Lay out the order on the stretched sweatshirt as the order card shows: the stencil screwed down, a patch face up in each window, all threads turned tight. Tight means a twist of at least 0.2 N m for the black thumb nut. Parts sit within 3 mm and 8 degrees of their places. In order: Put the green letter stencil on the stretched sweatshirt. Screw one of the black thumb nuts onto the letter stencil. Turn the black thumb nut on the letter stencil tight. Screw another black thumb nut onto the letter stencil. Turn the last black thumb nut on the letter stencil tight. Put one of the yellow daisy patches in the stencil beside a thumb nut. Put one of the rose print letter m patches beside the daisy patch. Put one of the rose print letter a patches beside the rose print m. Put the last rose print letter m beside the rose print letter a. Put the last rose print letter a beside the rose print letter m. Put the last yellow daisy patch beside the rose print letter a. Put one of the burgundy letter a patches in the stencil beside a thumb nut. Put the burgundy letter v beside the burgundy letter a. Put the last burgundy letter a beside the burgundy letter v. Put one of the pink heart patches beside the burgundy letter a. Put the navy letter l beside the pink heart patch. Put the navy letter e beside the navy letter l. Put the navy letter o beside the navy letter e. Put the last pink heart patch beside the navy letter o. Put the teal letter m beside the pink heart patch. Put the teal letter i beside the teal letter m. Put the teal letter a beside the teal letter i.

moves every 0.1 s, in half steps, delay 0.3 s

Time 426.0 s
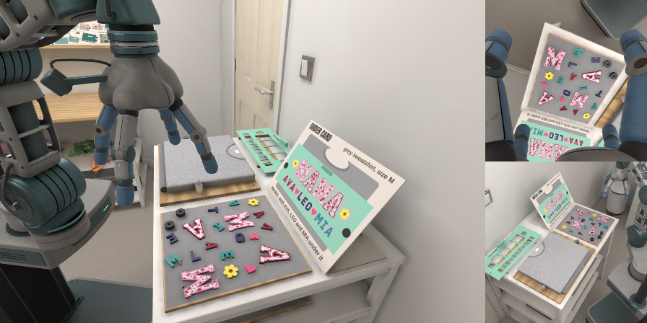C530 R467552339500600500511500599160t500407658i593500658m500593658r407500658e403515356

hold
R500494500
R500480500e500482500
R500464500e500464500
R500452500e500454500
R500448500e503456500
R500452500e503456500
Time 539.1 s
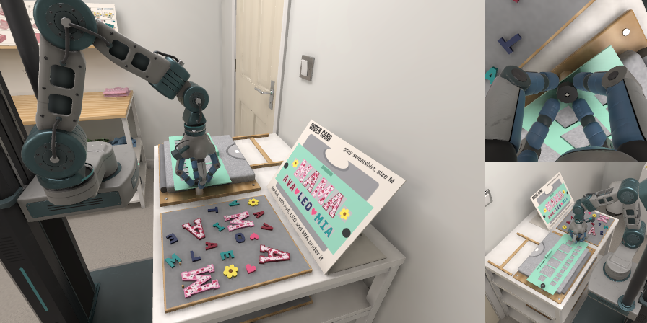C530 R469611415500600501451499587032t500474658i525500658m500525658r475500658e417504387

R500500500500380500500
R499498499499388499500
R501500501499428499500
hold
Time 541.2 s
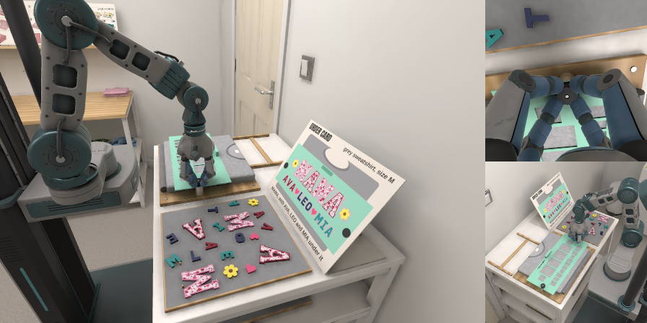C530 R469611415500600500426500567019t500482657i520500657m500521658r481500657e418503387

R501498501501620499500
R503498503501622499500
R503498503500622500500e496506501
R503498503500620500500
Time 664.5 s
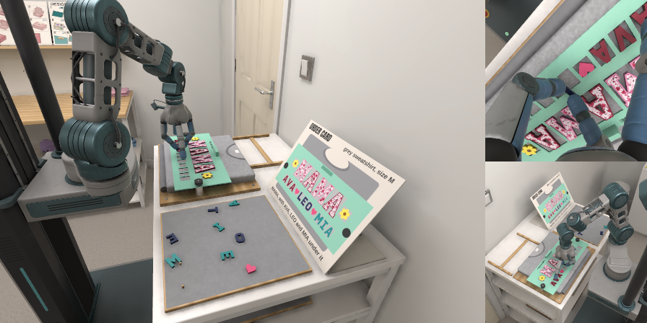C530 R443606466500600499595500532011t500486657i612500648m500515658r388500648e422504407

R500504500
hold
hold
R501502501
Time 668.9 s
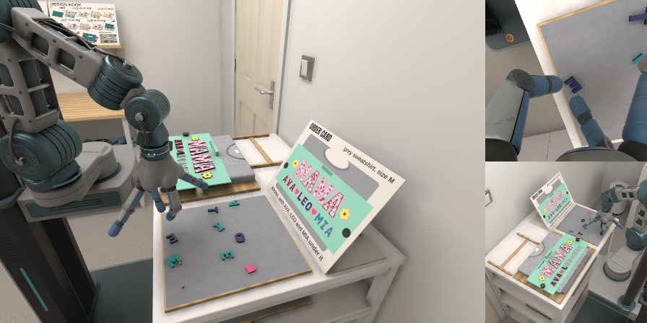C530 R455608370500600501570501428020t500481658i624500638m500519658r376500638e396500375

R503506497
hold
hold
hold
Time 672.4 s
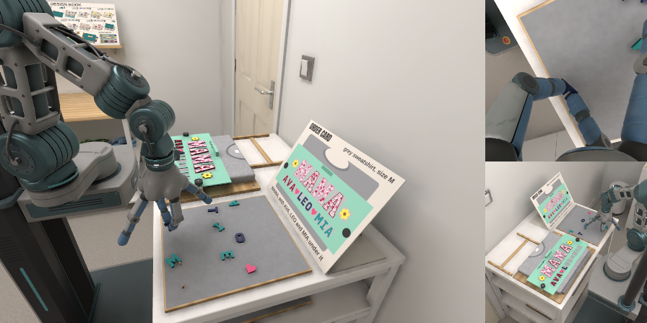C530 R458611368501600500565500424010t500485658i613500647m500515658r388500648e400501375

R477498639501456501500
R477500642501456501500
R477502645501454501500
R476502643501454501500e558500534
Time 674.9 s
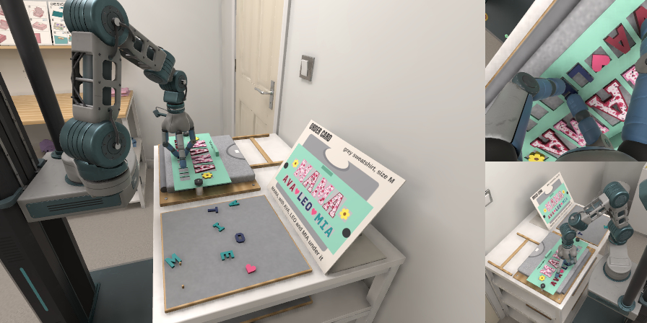C530 R445610460500600500596500529010t500485658i612500648m500515658r388500648e423503405

hold
hold
Ri501500500m500495498r499500499
Rt500501499i506500496m500499498r494500496
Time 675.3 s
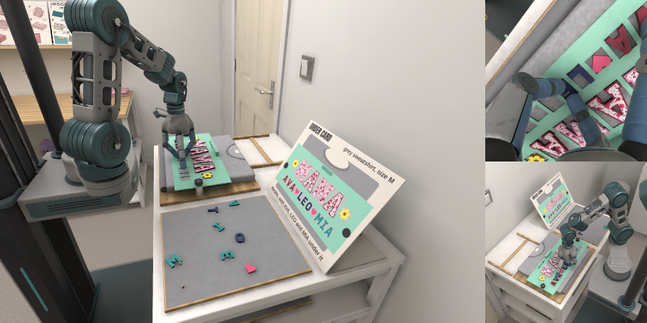C530 R445611460500600500596500529010t500485658i612500648m500515658r388500648e423503405

Rt500497500i510500492m500503500r490500492
Rt500495500i509500492m500504500r489500491
Ri507500494m500505500
Rt500496500m500505500
Rt500499500i502500498
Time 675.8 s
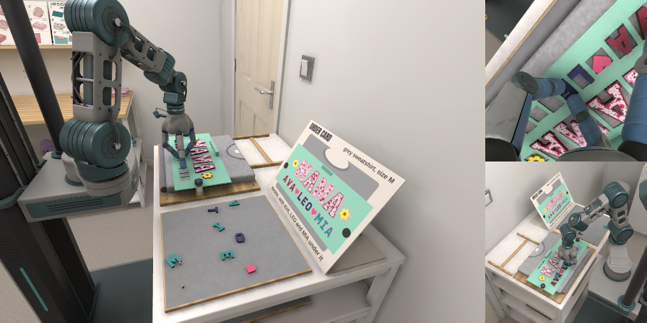C530 R445611459500600500596500529011t500485657i617500644m500515657r383500644e423504405

Rm500501500
Rt500501500
R500498500m500499500
R500492500
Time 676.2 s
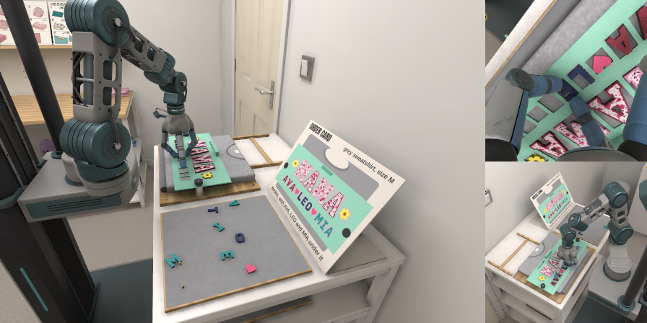C530 R445612459500600500596500529021t500480657i624500638m500520657r376500638e423504405

R500482500
R505478493500496500500
R511478485500488500500
R524476464499476499500
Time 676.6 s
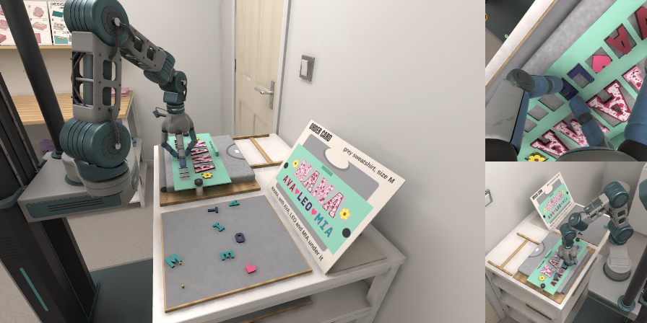C530 R445611459500600500596500529020t500481657i624500638m500520657r376500638e423503405

R540470443499462499500
R555474418500454500500
R569484397499452501500
R577494388497450500500
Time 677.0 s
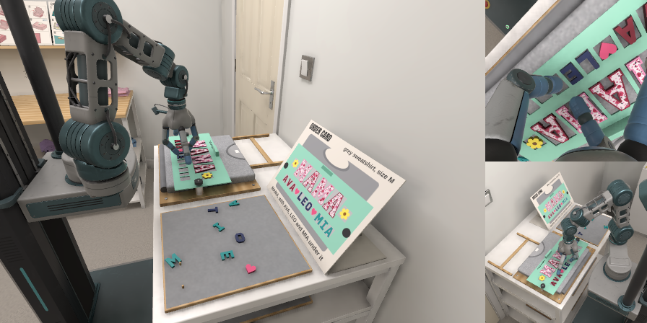C530 R449605454500600500591500542020t500481657i624500638m500519657r376500638e421502400

R579498385499450499500
R580500382499450499500
R581500381499450499500
R580502382499450499500
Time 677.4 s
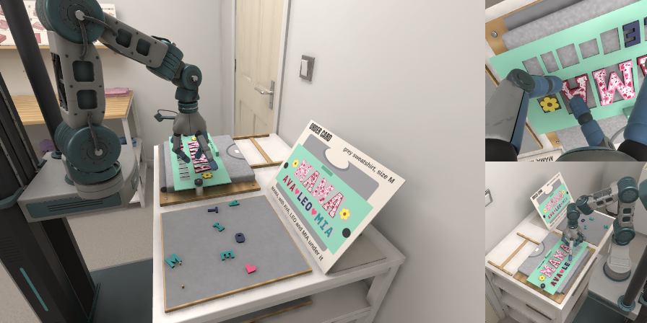C530 R461602436500600500573500568020t500481657i624500638m500519657r376500638e418501390

R581500384499450499500
R581500384499450499500
R582502382497450497500e547522474
R579512385497450497500
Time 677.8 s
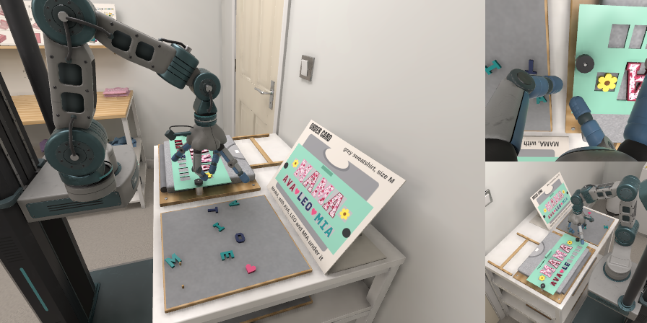C530 R477602411499600501544499590020t500481657i624500638m500519657r376500638e419502386

R574526390499450499500
R566540408499452499500
R552544429497456497500
R534538454497468497500
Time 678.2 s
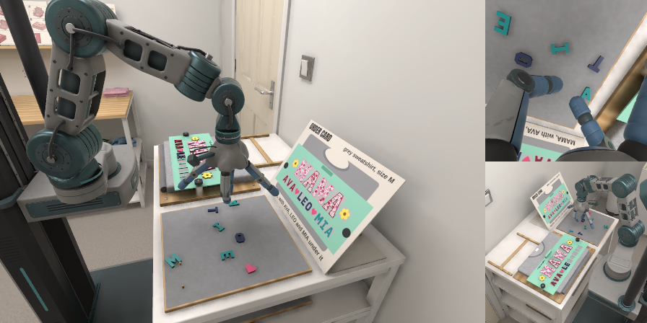C530 R495603383499600501503499600020t500481657i624500638m500519657r376500638e430506381

R518528478499482499500
R507516493
R503506500
hold
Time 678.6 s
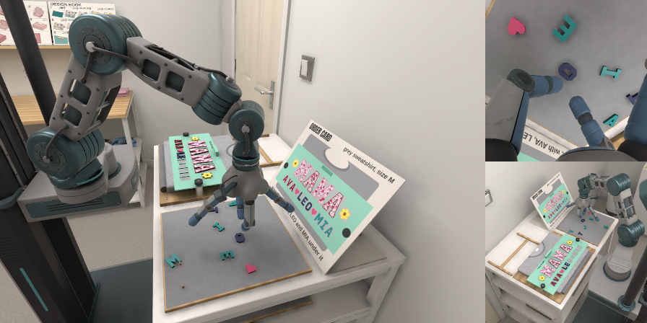C530 R505611369499600500475499597019t500481657i624500638m500519657r376500638e441512375

R501500501499500499500
hold
R497502500
R489518497500502500500
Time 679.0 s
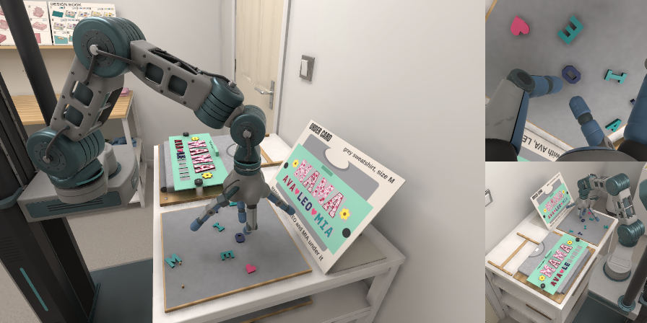C530 R505613369499600500474500597019t500481657i624500638m500519657r376500638e442513375

R481532493
R482534495
R493528498
R500518500
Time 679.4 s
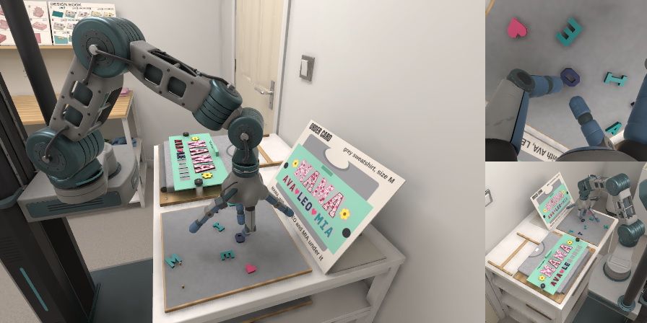C530 R504615368500600500475500597019t500481657i624500638m500519657r376500638e442513375

R500510500
hold
hold
hold
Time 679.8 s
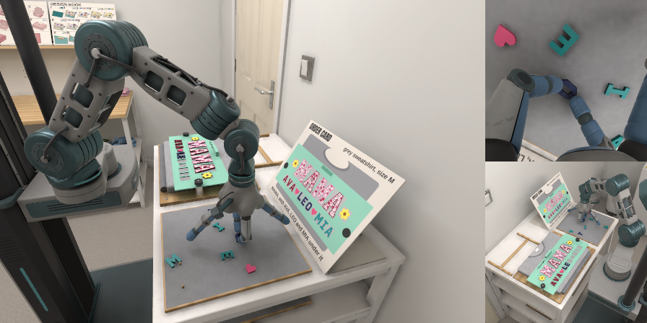C530 R502620368500600500475500597019t500481657i624500638m500519657r376500638e443514374

Rt500505500m500496500
R500500500
Rt500505500m500496500
Rt500505500m500496500
Rt500505500m500501500
Rt500501499m500498499
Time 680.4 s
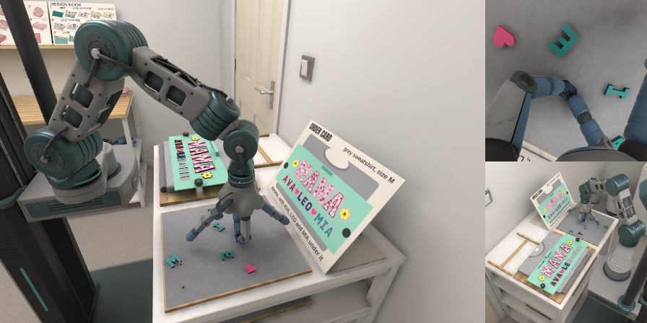C530 R502621368500600500475500597015t500483657i624500638m500518657r376500638e443515374

Rt500502498i497500503m500495498r502500502
Rt500502498i496500504r504500504
Ri495500505m500495498r505500505
Ri493500505
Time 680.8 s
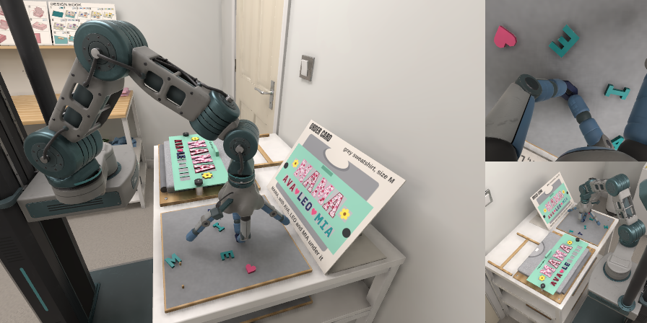C530 R502620368500600500475500597010t500488658i624500638m500517658r376500638e443514374

Ri495500504r503500503
R500500500
R500494500i495500503
R500482500
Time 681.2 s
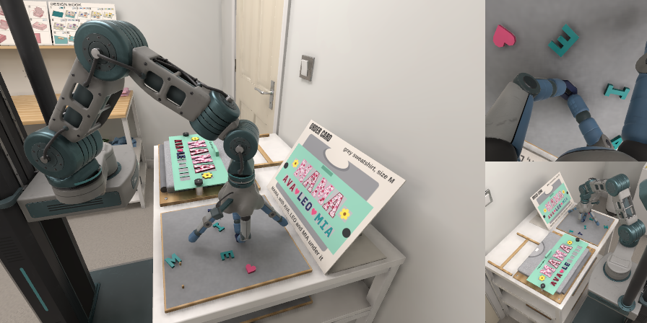C530 R502621368500600500475500597011t500486658i617500644m500516658r381500643e443515374

R498462504500504500500
R495442510500508500500
R483432526500520500500
R466434549500536500500
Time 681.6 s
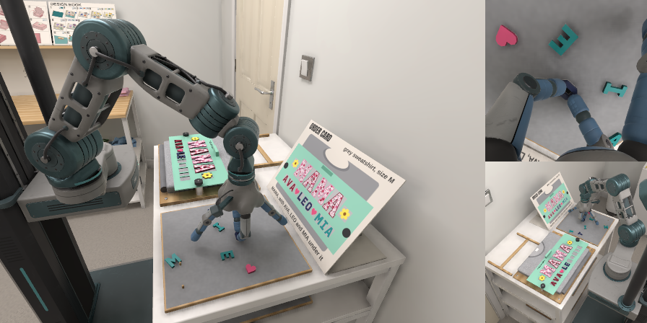C530 R502618368500600500475500597011t500486658i612500647m500516658r382500644e442514374

R449450578500548500500
R433472601501554501500e435474526
R422488619501556501500e438480527
R416496625501558501500
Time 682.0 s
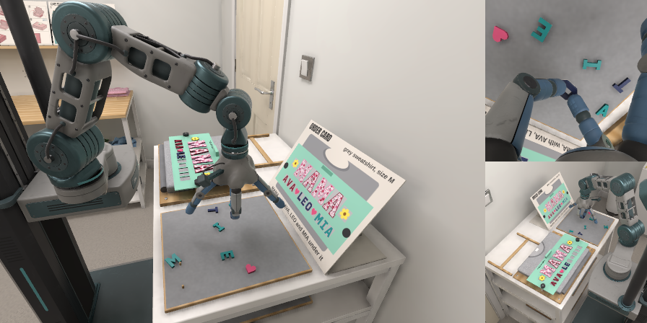C530 R497605375501600500494500600011t500486658i611500648m500516658r382500644e434508377

R416500627501558501500
R414502629503556503500
R414500629503556503500
R414500629501556501500
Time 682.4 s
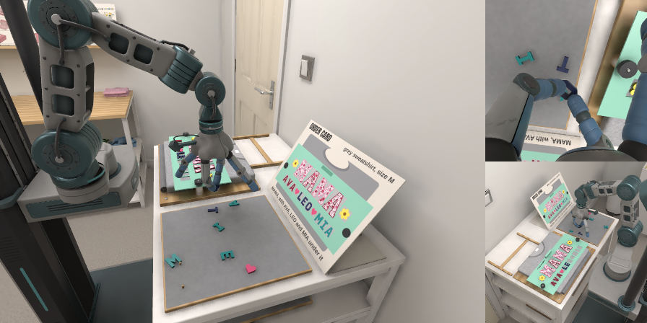C530 R481602400501600499536500593010t500487657i611500648m500516658r382500644e421503383

R416502627501556501500
R416502625503556503500
R425508611503556503500e515504540
R439518593501554501500
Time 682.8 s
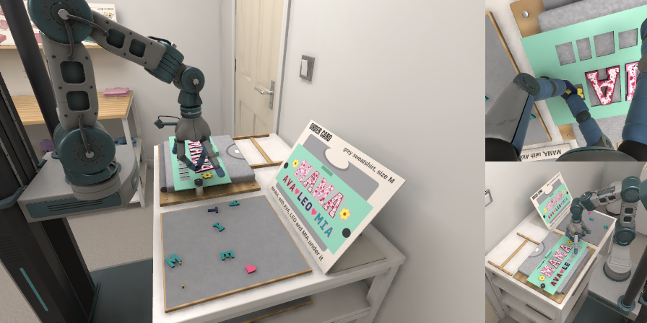C530 R463602427501600499570500571010t500487657i611500648m500516658r382500644e415501387

R454526566503544500500
R474530540504526502500
R489528518503512503500
R495520507501504501500
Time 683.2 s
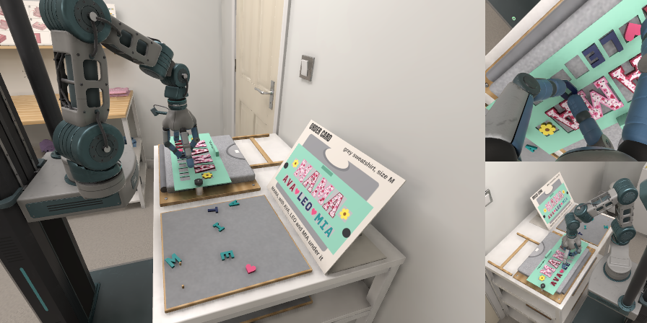C530 R449604448501600499593500538010t500487657i611500648m500516658r382500644e418501395

R500512503
hold
hold
hold
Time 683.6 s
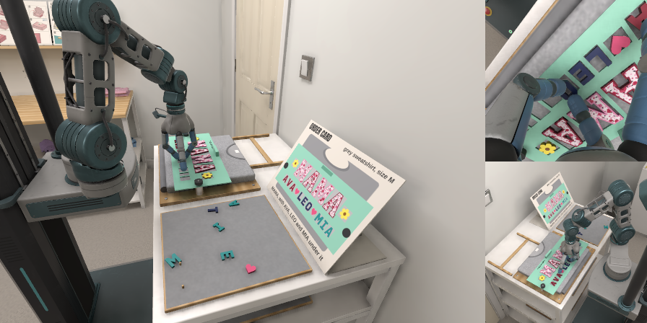C530 R447609452500600499596500529010t500487657i611500648m500516658r382500644e421502400

R500502500
hold
R500504500
R500506500
R500508500
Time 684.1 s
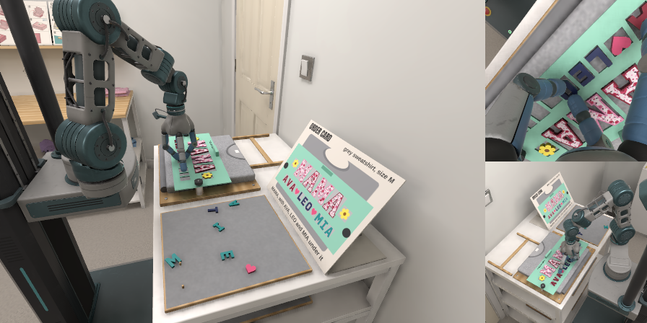C530 R447610452500600500596500529010t500487657i611500648m500516658r382500644e421502400

R500506500
R500504500
hold
hold
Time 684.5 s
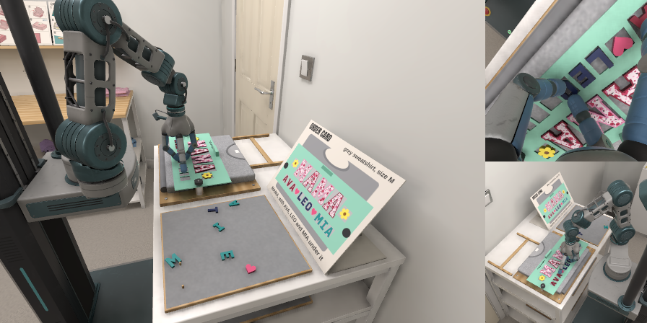C530 R447611452500600500596500529010t500487657i611500648m500516658r382500644e421503401

Rt500502499i501500500m500496498
Rt500500499i505500497m500498499r497500498
Rt500497500i508500494m500501500r495500495
Rt500496500i510500492m500502500
Ri509500493r496500496
Rm500503500
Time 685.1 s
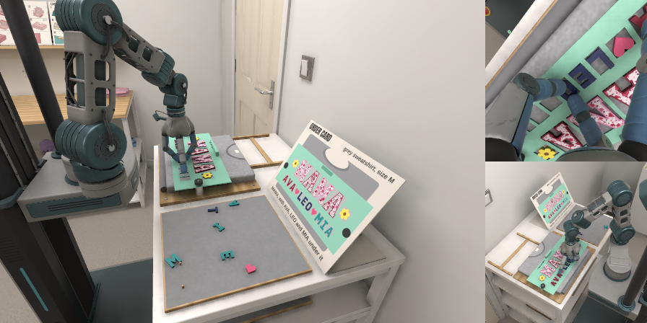C530 R447611452500600500596500529011t500486657i613500647m500516657r382500644e421503401

R500498500
Rm500502501r499500499
R500492500
R500484500m500499500
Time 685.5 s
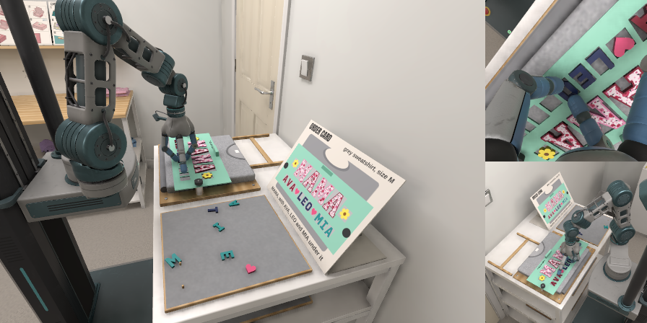C530 R447611452500600500596500530015t500482657i624500638m500517657r377500639e421503401

R503478494500502500500m500499500
R509478483500506500500
R522476461500510500500
R534470437500516500500
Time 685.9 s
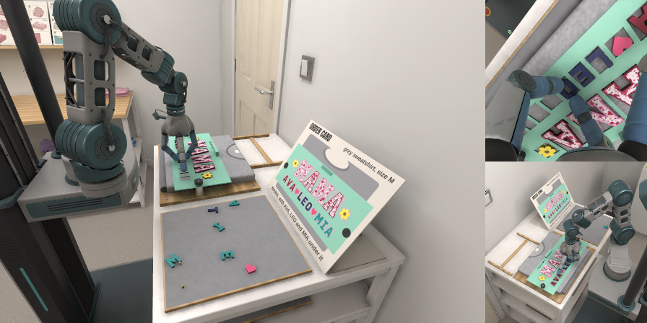C530 R447610452500600500596500530018t500482657i624500638m500519658r376500638e421502400

R550474412500518500500
R562484393500520500500
R567494380499520501500
R569498376497520500500
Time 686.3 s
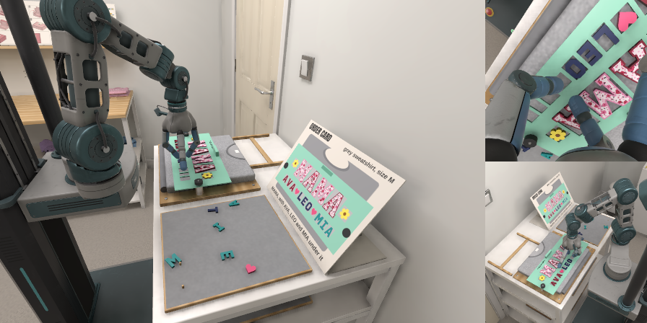C530 R451604444500600500597500523017t500482657i624500638m500518658r376500638e417501393

R571500376499520499500
R571500376499520499500
R573500375499520499500
R571502376499520499500
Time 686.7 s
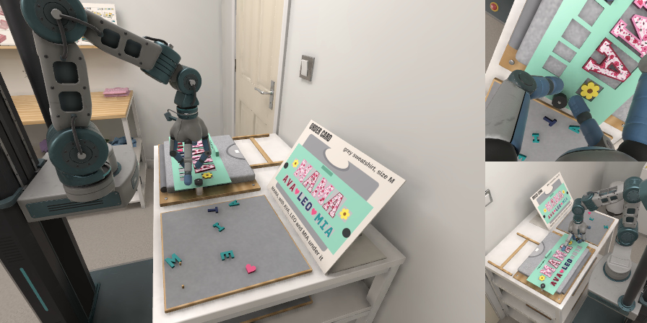C530 R463602423499600501599501510017t500482657i624500638m500518658r376500638e413501385

R571502376499520499500
R573500375497522500500e550522471
R573500375497522500500
R571502376499520499500
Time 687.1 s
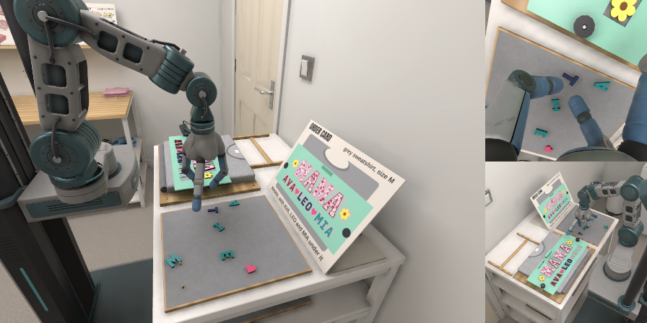C530 R477602397500600501600500496017t500482657i624500638m500518658r376500638e417502381

R573512381497520497500
R570528386497520497500
R559538401499518499500
R546542426499518499500
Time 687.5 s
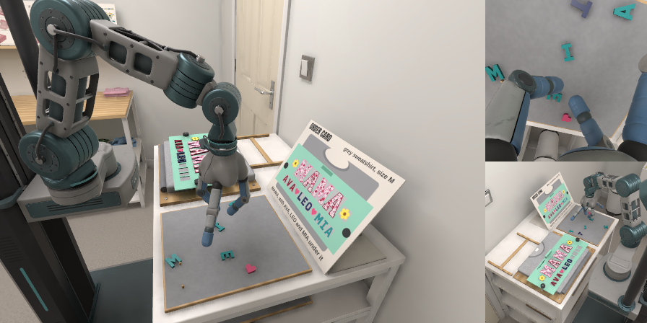C530 R494602367499600501598501479017t500482657i624500638m500518658r376500638e429507374

R531538453497514497500
R518528478
R509516495499502499500
R504506502
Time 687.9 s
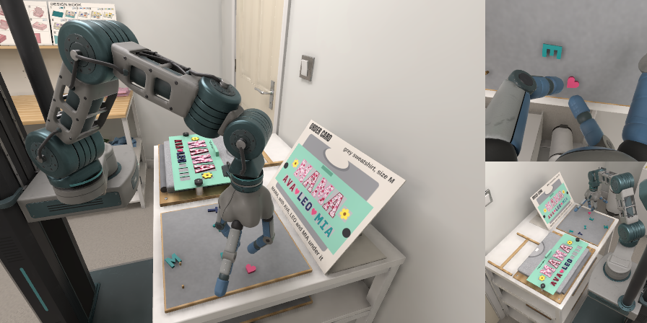C530 R505609345499600501594501465017t500482657i624500638m500518658r376500638e443515365

hold
hold
hold
hold
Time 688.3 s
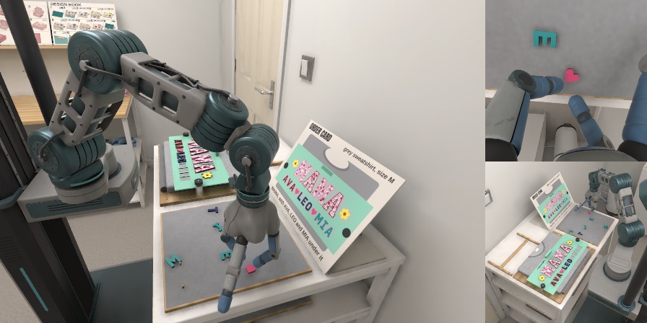C530 R507613342500600500593500462017t500482657i624500638m500518658r376500638e446518364

hold
R504518510e503510500
R506534519
R505536514
R503528506
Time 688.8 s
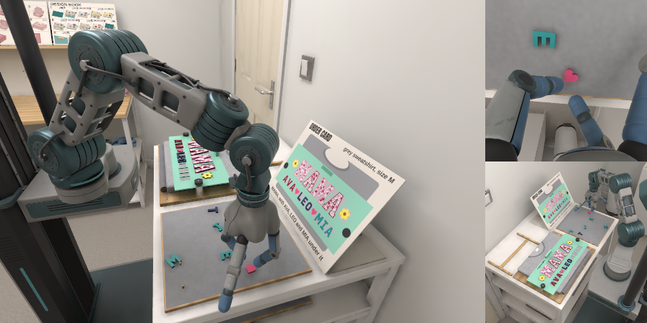C530 R508613343500600500593500462017t500482657i624500638m500518658r376500638e446518364

R501518501
R500510500
hold
hold
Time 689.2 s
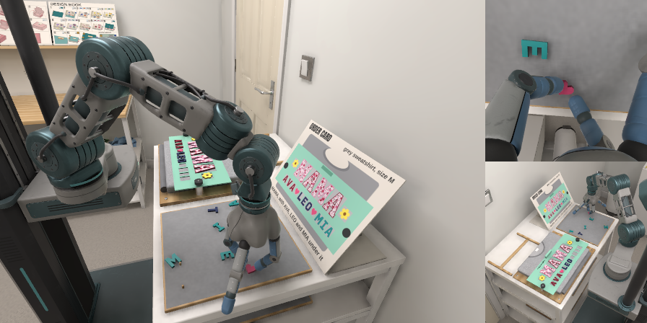C530 R509619345500600500593500462017t500482657i624500638m500518658r376500638e448521364

hold
Rt500505500m500495500
hold
Rt500505500m500494500
Rt500505500m500494500
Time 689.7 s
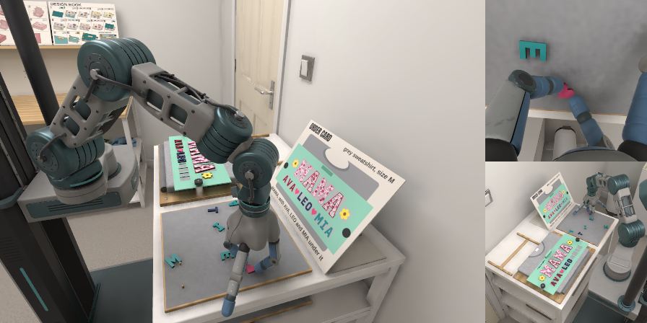C530 R509621345500600500593500462017t500482657i624500638m500518658r376500638e448521364

Rt500505500m500494499
Rt500501500m500493499
Rt500503498m500496498
Rt500504497i497500503m500494496r503500502
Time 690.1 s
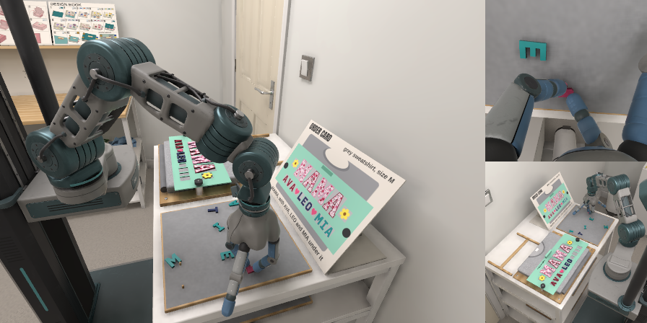C530 R509620345500600500593500462006t500488658i624500638m500513658r376500638e448521364

Ri495500504r504500504
Ri495500505r506500505
Ri495500504r507500505
Ri494500505r505500504
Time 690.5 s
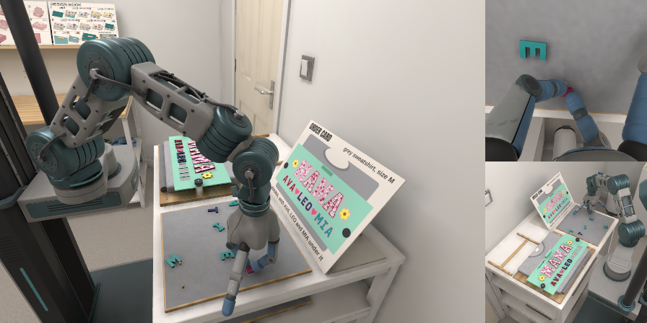C530 R509620345500600500593500462004t500488658i623500639m500511658r378500640e448521364

R500494500i496500503r506500504
R500482500
R498462504500502500500
R494442511500504500500i497500502
